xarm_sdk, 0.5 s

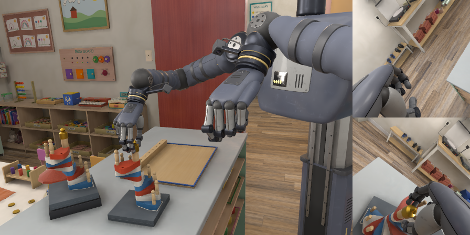R 477 -288 229, -1 -1 -100, 82 58 -1, 32, tips 14 23 124, 24 70 125, 6 70 125, -10 41 62, -22 39 56. L 452 114 354, 0 0 -100, -98 -18 0, 9, tips 18 -30 106, 18 -64 107, 7 -44 74, -10 -40 66, -22 -39 59. Base. Camera 782 494 541, -49 -83 -26, -85 52 -5
right.set_servo_cartesian([477.1, -288.0, 228.6, -179.5, 0.2, 125.1])
right.set_gripper_position(286)
right.move_thumb(14.3, 22.8, 124.4)
right.move_index(23.9, 69.9, 125.1)
right.move_middle(6.3, 70.4, 125.5)
right.move_ring(-9.8, 40.6, 62.2)
right.move_little(-21.6, 39.1, 55.6)
left.set_servo_cartesian([452.2, 114.2, 353.7, -179.9, -0.3, -79.5])
left.set_gripper_position(81)
left.move_thumb(17.7, -29.6, 106.2)
left.move_index(17.6, -63.9, 107.5)
left.move_middle(6.5, -43.6, 73.8)
left.move_ring(-10.0, -40.4, 65.8)
left.move_little(-21.8, -39.4, 59.1)
base.move(0.0, 0.0, 0.0)

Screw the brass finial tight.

right.set_servo_cartesian([478.3, -287.5, 228.6, -179.8, 0.2, 163.5])
right.set_gripper_position(175)
right.move_thumb(14.8, 27.9, 124.0)
right.move_index(23.9, 65.9, 125.1)
right.move_middle(6.3, 63.4, 124.5)
right.move_ring(-9.8, 40.6, 66.6)
right.move_little(-20.6, 39.1, 60.0)
left.set_servo_cartesian([452.8, 114.5, 353.5, -180.0, -0.3, -79.5])
left.set_gripper_position(83)
left.move_thumb(17.7, -29.3, 106.3)
left.move_index(17.6, -63.9, 107.3)
left.move_middle(6.5, -43.7, 73.6)
left.move_ring(-10.0, -40.5, 65.6)
left.move_little(-21.4, -39.9, 58.8)
